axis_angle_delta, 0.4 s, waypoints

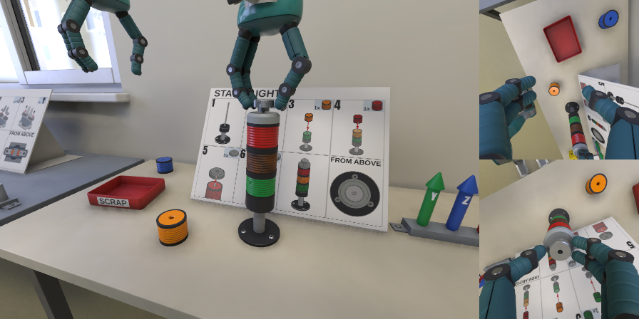R 499 82 245, 0 0 -100, 33 94 1, 35, tips 0 -27 145, 12 25 146, -12 25 147. L 504 366 303, 0 0 -100, 95 -32 0, 64, tips 0 41 146, 12 -40 146, -12 -40 146. Base. Head 17 19. Camera 189 27 255, 90 28 -32, 29 -96 0

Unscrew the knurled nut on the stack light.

right position: -0.1 0.2 0.2; rotation: 0.01 0.00 -1.00 55.2; gripper: 3.5; thumb: 0.0 0.0 0.0; index: 0.0 0.1 0.0; middle: 0.0 0.0 0.0
left position: 0.0 0.1 0.1; rotation: -0.22 -0.46 -0.86 0.9; gripper: 6.4; thumb: 0.0 0.0 0.0; index: 0.0 -0.1 -0.1; middle: 0.0 -0.1 -0.1
base: -0.1 0.0 0.0
head: 0.1 -0.5
